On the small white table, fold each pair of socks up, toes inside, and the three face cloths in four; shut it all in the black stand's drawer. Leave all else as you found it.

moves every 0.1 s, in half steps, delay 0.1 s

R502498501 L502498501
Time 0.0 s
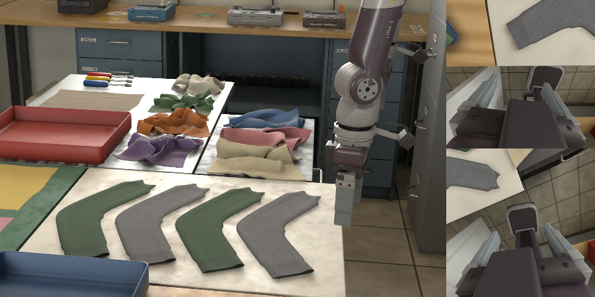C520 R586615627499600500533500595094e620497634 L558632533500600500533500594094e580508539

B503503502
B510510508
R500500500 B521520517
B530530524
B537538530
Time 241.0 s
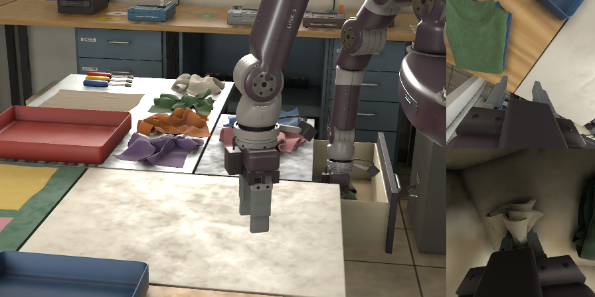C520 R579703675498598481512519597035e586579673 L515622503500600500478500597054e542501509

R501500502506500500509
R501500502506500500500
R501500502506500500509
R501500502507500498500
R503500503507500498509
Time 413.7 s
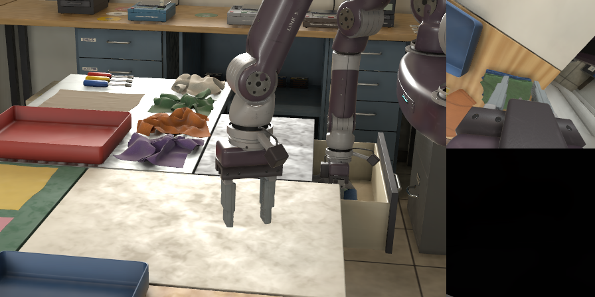C520 R577693669499599486512514598069e583568669 L512622503500600499597500523050e547505512

R502498494500500500497
R501498496
R501498498500500500497
hold
R502500499499500502497
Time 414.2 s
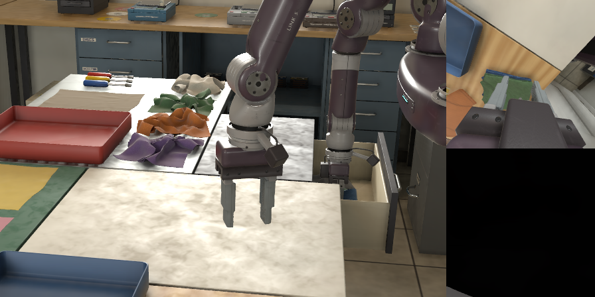C520 R576693669499599486512514598063e582567668 L512622503500600499597500523050e547505512

hold
R500498500500500500497
R500498500
R500498500500500500497
hold
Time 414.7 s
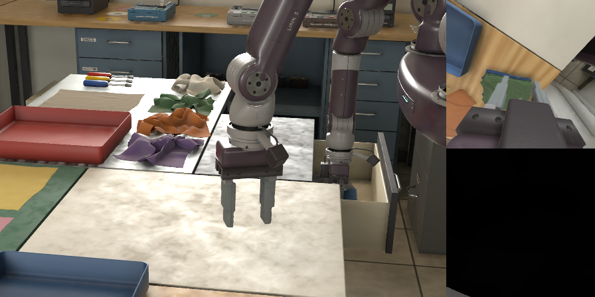C520 R576693669498599486512514598054e583568668 L512622503500600499597500523050e547505512

R502498499500500500497
hold
R502500501500500500497
R500500500500500500506
R501500502502500501500
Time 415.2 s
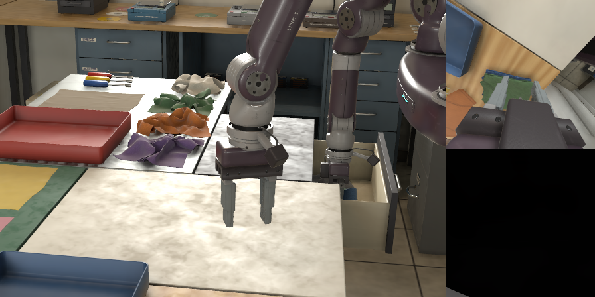C520 R577693669499599486512514598049e583568669 L512622503500600499597500523050e547505512

R502502507504500501506
R503502511504500499500
R504500514504500499508
R504498516504500499500
R503498518504500499509
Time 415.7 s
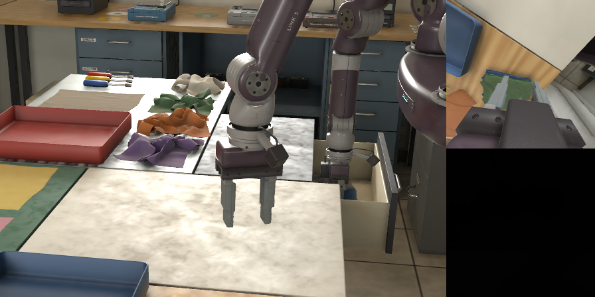C520 R577694671499599489512511599072e583568669 L512622503500600499597500523050e547505512

R503500518504500499500
R502500515504500501508
R502498513
R503498511502500501505
hold
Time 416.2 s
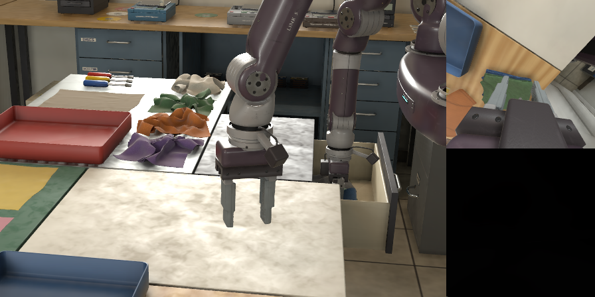C520 R577693675499600491512509599094e583568671 L512622503500600499597500523050e547505512

hold
R502498501
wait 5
R500486500
R501474498502500499500
R501468498
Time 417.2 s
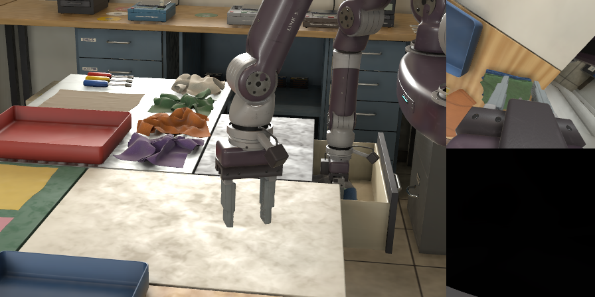C520 R578693676499600492512508599094e583567672 L512622503500600499597500523050e547505512

R504470495502500499500
R501472496
R502474494502500501488
R501474490502500501500
R499474483502500501481
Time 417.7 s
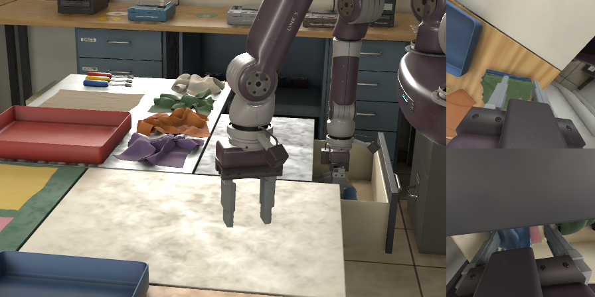C520 R577685675499600494512506599089e583559670 L512622503500600499597500523050e547505512

R499476477502500499500
R498482472502500499484
R500490473
R499498475500500500483
R499502475
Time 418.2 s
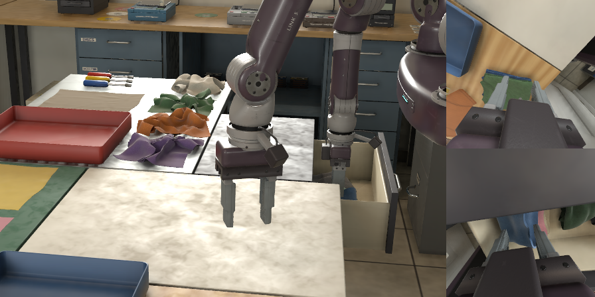C520 R577680670500600497512503599054e582554664 L512622503500600499597500523050e547505512

R499502475499500502483
R499504477
R499506481500500500492
R501512484
R500520487500500500495
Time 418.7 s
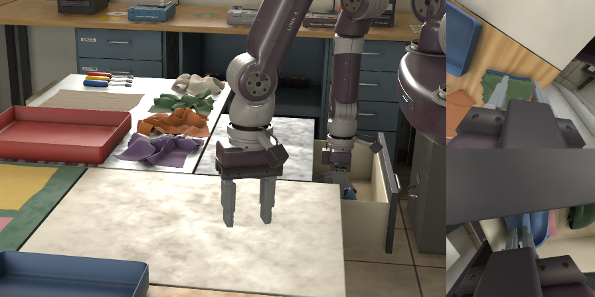C520 R576681664500600496512504599012e582555659 L512622503500600499597500523050e547505512

R500526492
R500530494
R501528496
R501526498
R502522501
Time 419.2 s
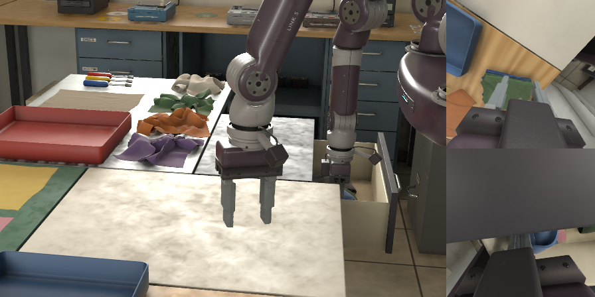C520 R576689661500600496512504599003e582562657 L512622503500600499597500523050e547505512

R502522501
R500522500
R501520498
R502512499
hold
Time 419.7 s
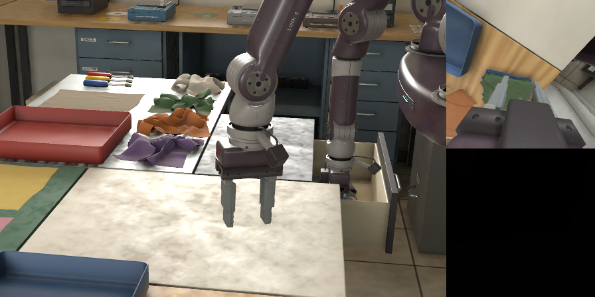C520 R576695661500600496512504599004e582568657 L512622503500600499597500523050e547505512

hold
hold
hold
R502502501500500500500
R501502504502500501511
R502502507506500500500
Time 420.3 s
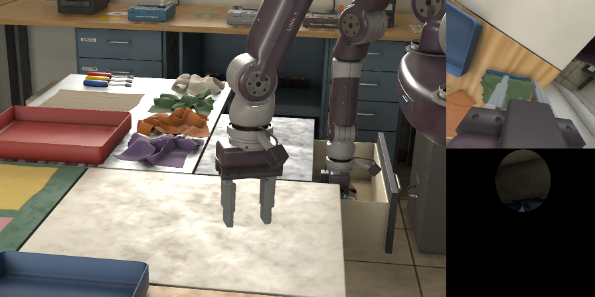C520 R576695662500600497512503599009e582569656 L512622502500600499597500523050e547505512

R503500511509500498511
R502500513511500499500
R502500513510500501510
R502498513508500500500
R502498513507500498510
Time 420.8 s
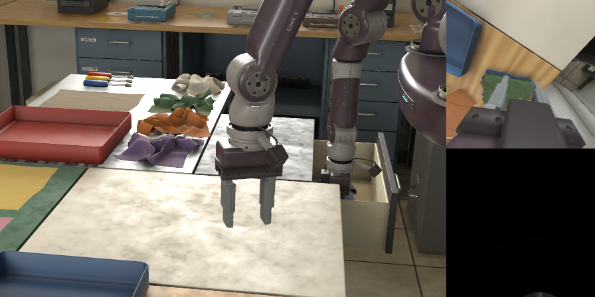C520 R576695664500600505512495599035e582569655 L512622502500600499597500523050e547505512

R502500513
R502500513504500499510
R502498513
R503498511500500500510
R502498513
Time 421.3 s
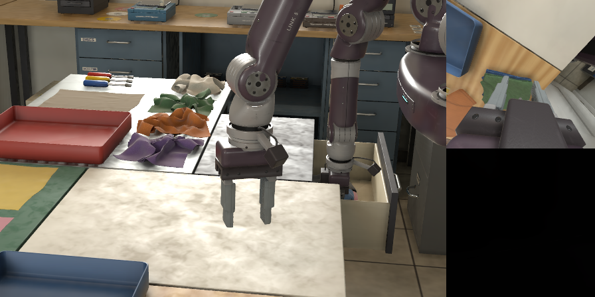C520 R576695667501600509512491599065e580569657 L512622502500600499597500523050e547505512

R502498513500500500511
R502498513
R505500512499500502509
R503500509498500501500
R503500509498500499507
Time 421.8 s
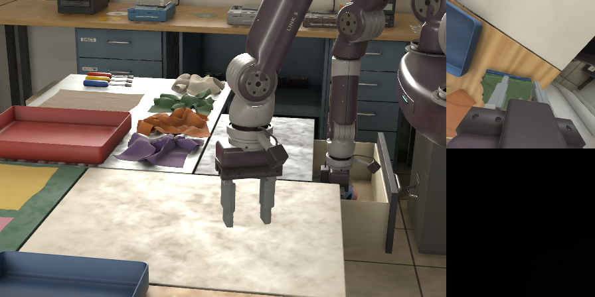C520 R577695671501600508512492599084e581568659 L512622503500600499597500523050e547505512

R502500509
R502500507500500500503
R501498504
hold
R502500501
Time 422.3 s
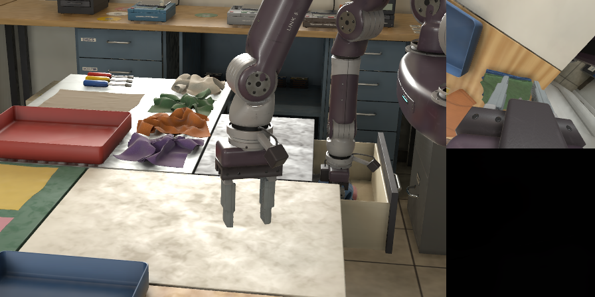C520 R577694672501600508512492599094e581568661 L512622503500600499597500523050e547505512

R502500501
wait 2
R502492501498500501500
R501484502
R501480504496500501500
R503478505
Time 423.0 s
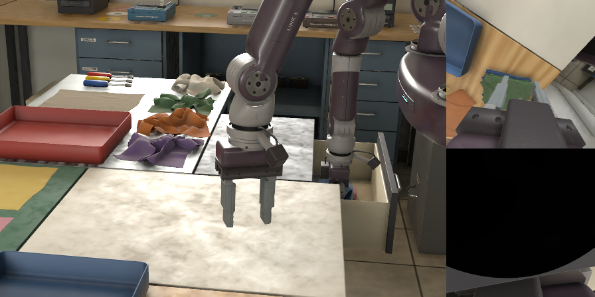C520 R577692673501600507512493599094e582567662 L512622503500600499597500523050e547505512

R503476509496500501500
R505474512496500501500
R506472514494500500500
R508472515494500500500
R509472517496500501500
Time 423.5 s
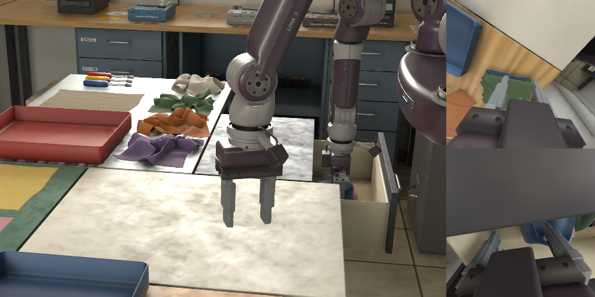C520 R578686676500600502512498599094e583560666 L512622503500600499597500523050e547505512

R510470515496500501500
R511468512
R514468508496500499500
R517468505
R518470503
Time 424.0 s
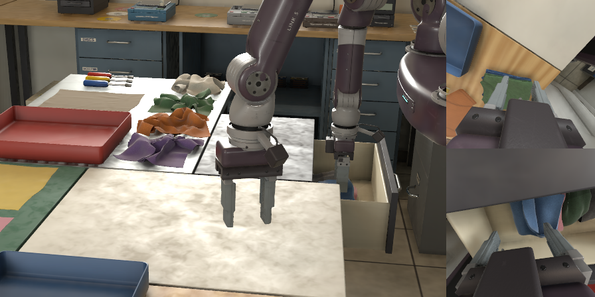C520 R581678679500600499512501599094e585552672 L512622503500600499597500523050e547505512

R515482500
hold
R502498499
hold
hold
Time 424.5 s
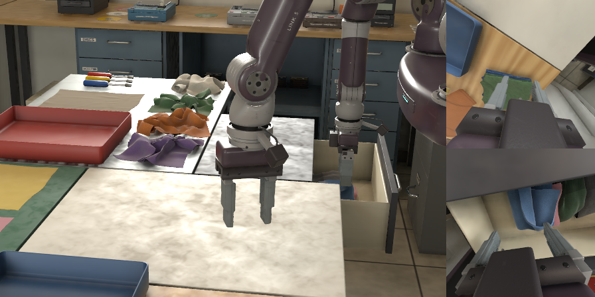C520 R583675680500600498512502599094e587548673 L512622503500600499597500523050e546505512

R496500493499500502480
R491500489501500504460
R489500488503500505464
R488500490503502503475
R490502491
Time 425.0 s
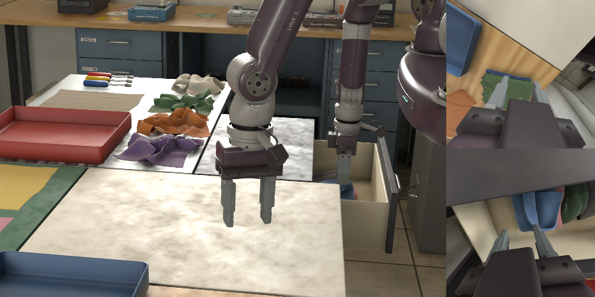C520 R581675678498600499512501599038e587549669 L512622503500600499597500523050e547505512

R490502493501500502479
R492504493
R493504496
R493510496
R492516498499500502497
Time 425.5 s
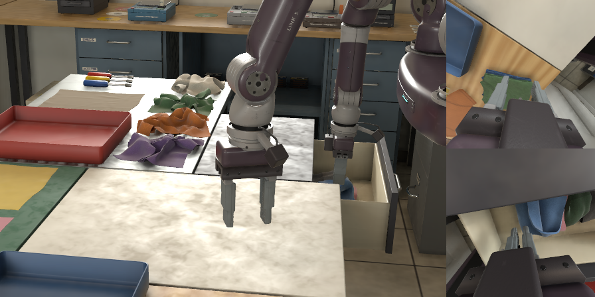C520 R578676676497600500512500599012e587550666 L512622503500600499597500523050e547505512

R494524498
R494528498500500500500
R496528499
R498526499
R498520501
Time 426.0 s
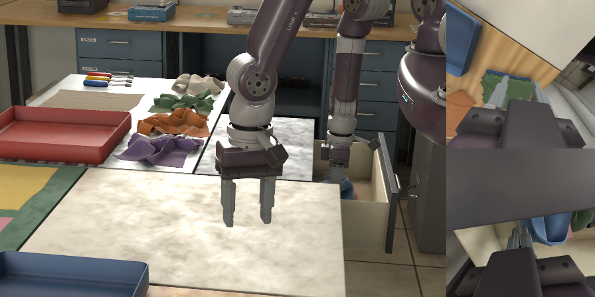C520 R576684676497600500512501599007e585557666 L512622503500600499597500523050e547505512

R499516502502500501503
R501512504502500501503
R501510504500500500497
R501506504
hold
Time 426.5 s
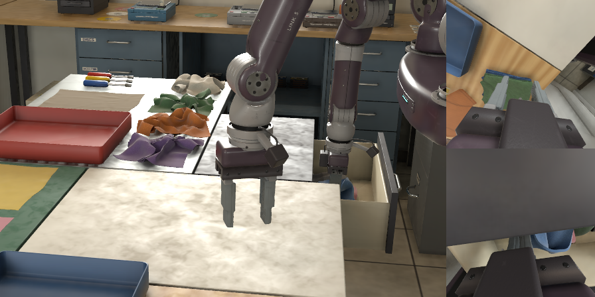C520 R576688677497600500512500599005e584562666 L512622503500600499597500523050e547505512

hold
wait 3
R502498507
R503498518
R504498522
R504496522
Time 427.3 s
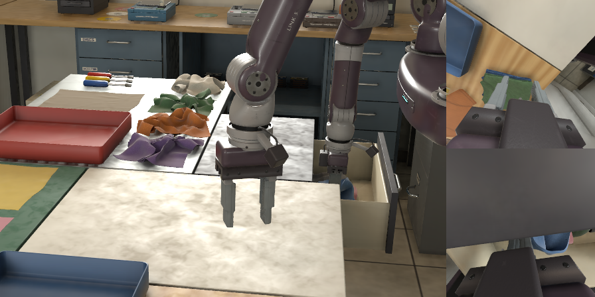C520 R576688679497600500512500599005e584562668 L512622503500600499597500523050e547505512

R505496520
R504496522
R504498522
R504498522
R505496526
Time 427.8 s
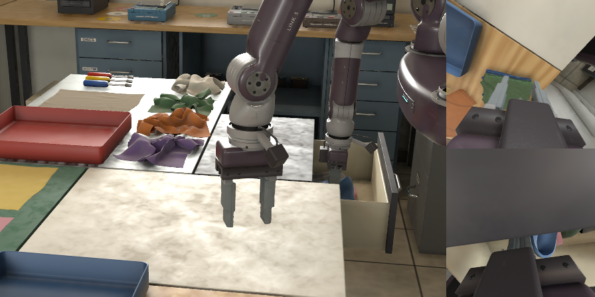C520 R577687685497600500512501599005e585562673 L512622503500600499597500523050e547505512

R505496526
R504496528
R506496531
R506496529
R505494524
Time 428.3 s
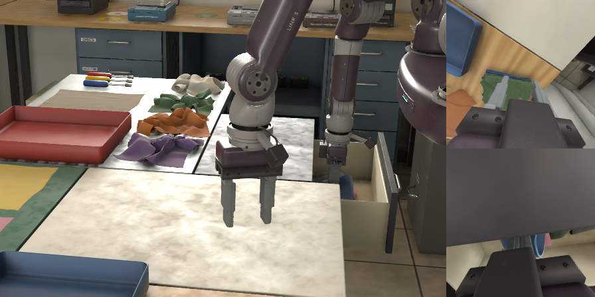C520 R578687692497600500512501599005e585561680 L512622503500600499597500523050e547505512

R505494518
R504492514
R505490506
R506484502
R509480497
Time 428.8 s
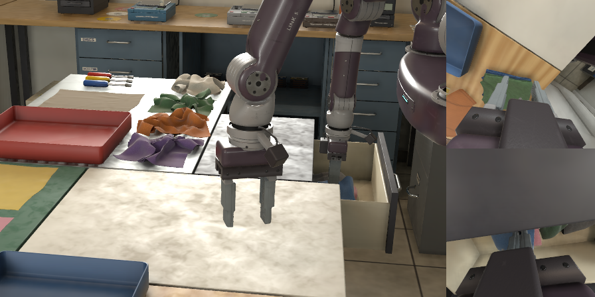C520 R579685697497600500512500599005e586560684 L512622503500600499597500523050e547505512

R512474495
R514468496
R516464494
R519462491499500498500
R519462491
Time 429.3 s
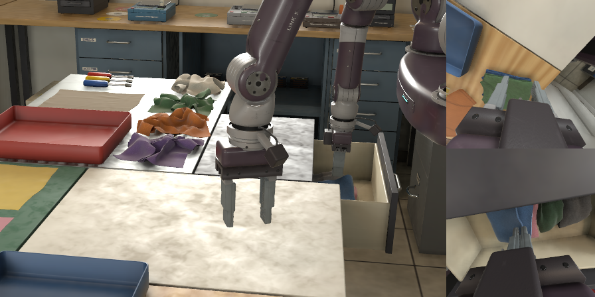C520 R582678697497600500512500599005e589553683 L512622503500600499597500523050e547505512

R512476495
hold
R503498497
hold
hold
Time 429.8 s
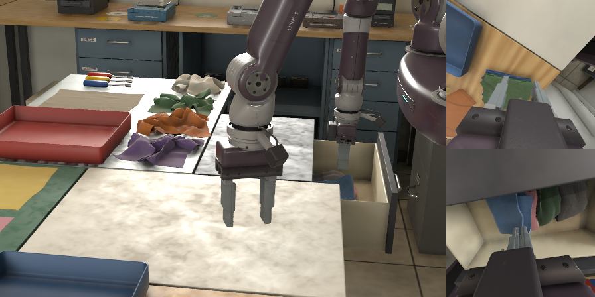C520 R584673696498600500512501599005e589548684 L512622503500600499597500523050e546505512

R497500476498500499510
R491502452496500499521
R487504444494500498500
R489506447494500498511
R491508453496500501500
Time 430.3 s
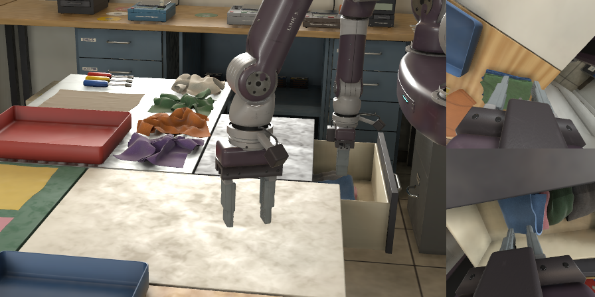C520 R582674687499600497512503599037e587548680 L512622503500600499597500523050e546505512

R491510460496500501511
R492512471496500501500 L502498499
R494514479496500501500
R495516488496500501500
R497520491496500501500
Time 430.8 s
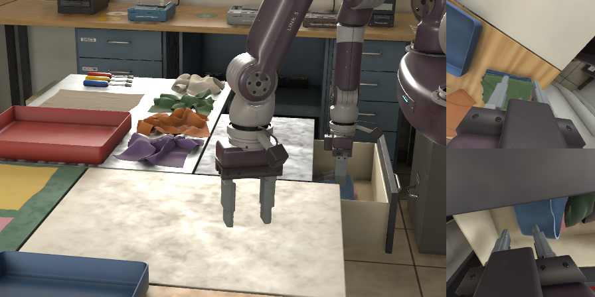C520 R579678679499600493512507599048e585552674 L512622503500600499597500523050e547505512

R495526494
R495530496498500501500
R495532496498500501500
R497534497498500501500
R499532498
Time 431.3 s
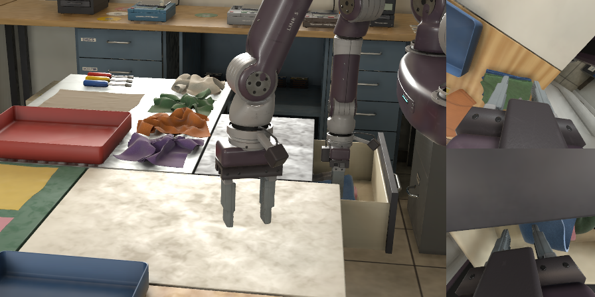C520 R578686677499599490512510599048e584559674 L512622503500600499597500523050e547505512

R500528500
R500524500500500500500
R500520500
R501518498
R501516498
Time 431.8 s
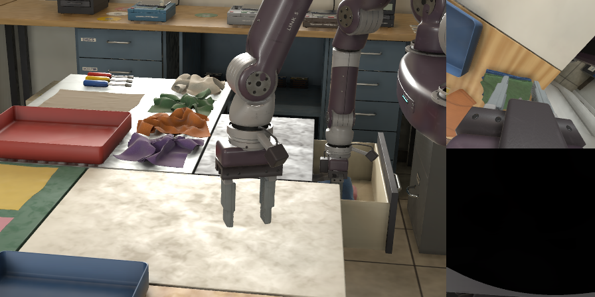C520 R577693677499599489512511599048e583567674 L512622503500600499597500523050e547505512

R502516499
R502514501
R502510499
hold
hold
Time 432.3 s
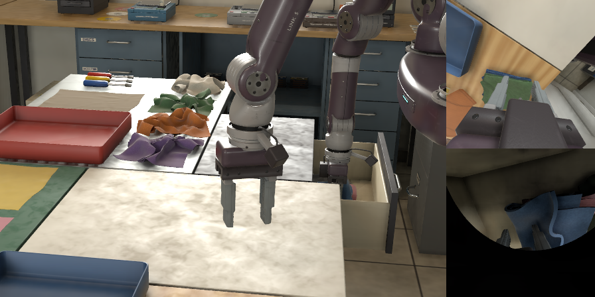C520 R577696677499599490512510599048e583570674 L512622502500600499597500523050e547505512

hold
R501502490
R500502485
R499502481
R500504479
R500504479
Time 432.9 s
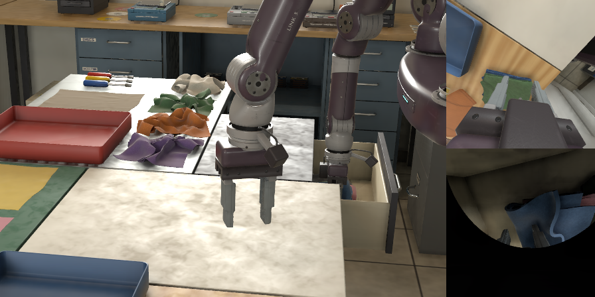C520 R577696676499600490512510599048e583570672 L512622503500600499597500523050e546505512

R502502480
R502502480
R501502482
R501500482
R499500481
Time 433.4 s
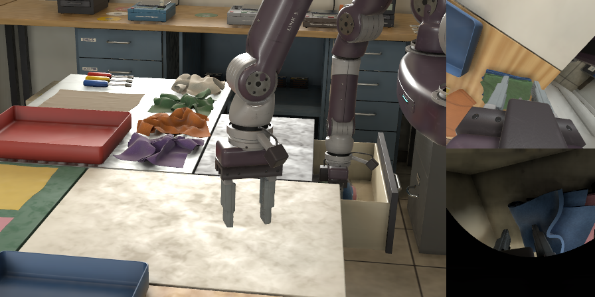C520 R577696671499600490512510599048e583571669 L512622503500600499597500523050e547505512

R499500481
R499500481
R498500485
R500500485
R501498490
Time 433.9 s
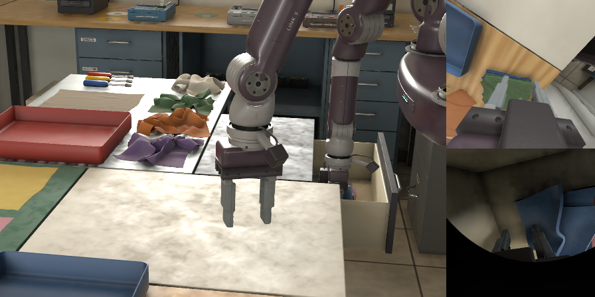C520 R576697667499599490512510599048e582571665 L512622503500600499597500523050e547505512

R501498496
hold
hold
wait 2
R502486501502500501500
R502474501
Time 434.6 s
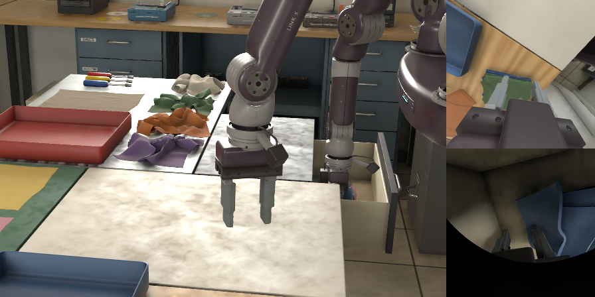C520 R576697666499599489512511599048e582571664 L512622503500600499597500523050e547505512

R501470502502500499500
R501470502502500499503
R501470502504500499500
R501470502504498501509
R504468507
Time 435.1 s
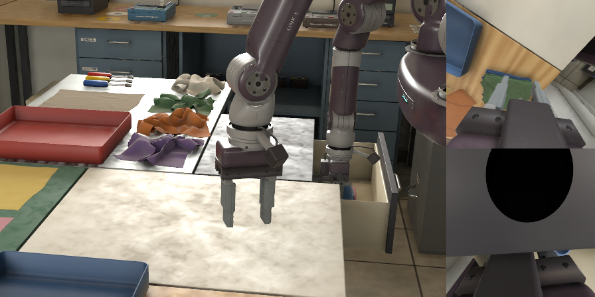C520 R576689667499600492513508599051e582563663 L512622503500600499597500523050e547505512

R507468512502500499508
R509468519
R509470526504500499509
R510470530
R513472527502500499506
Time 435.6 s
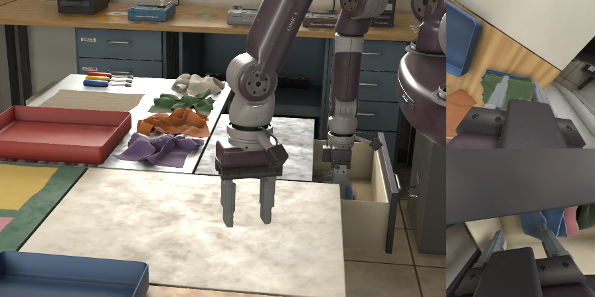C520 R577681671499600495512505599075e583555666 L512622503500600499597500523050e547505512

R513476527
R514478525502500499506
R515480525
R517480526502500501506
R519482527
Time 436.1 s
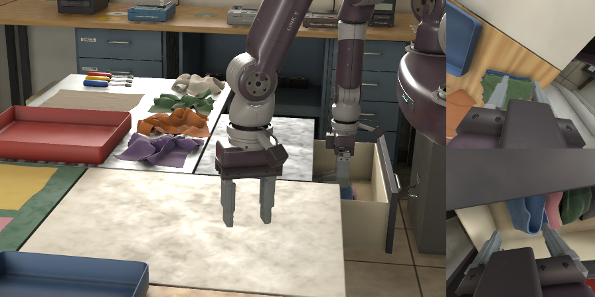C520 R581675678500600497512503599087e585549672 L512622503500600499597500523050e547505512

R520486525
R514492517
hold
hold
R501498498
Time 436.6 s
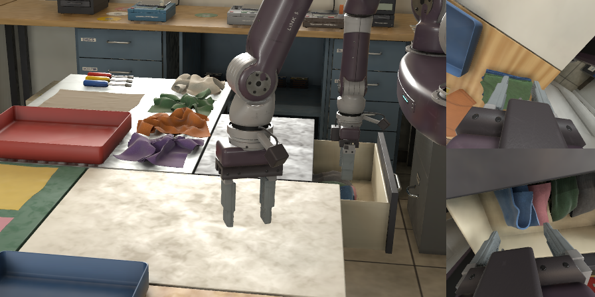C520 R584672684499600497512503599093e588546676 L512622503500600499597500523050e546505512

hold
hold
R496506501
R489512501
R485516500
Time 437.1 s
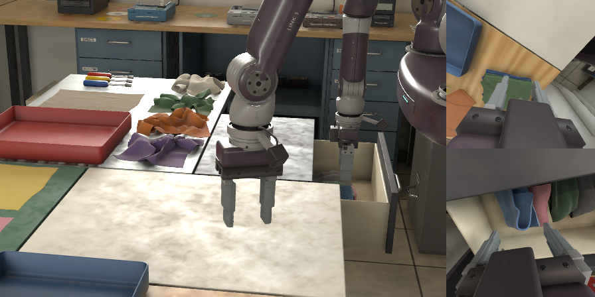C520 R583673684500600497512503599093e588547676 L512622503500600499597500523050e547505512

R485516502502500501500
R487516502
R487514502
R487514502
R487514502500500500500
